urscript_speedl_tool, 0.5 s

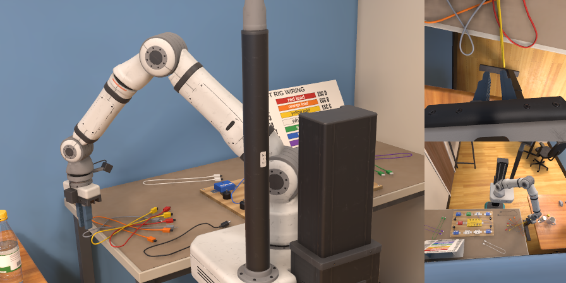R -380 688 1499, 0 100 1, 74 0 -67, 17. Base. Camera 1576, -1 29 96, 100 3 0

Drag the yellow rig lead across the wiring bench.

speedl(in_tool([0.025, 0.035, 0.056, 0.00, 0.00, 0.00]), a=5)
rq_move(217)
set_base([0.000, 0.000, 0.000])
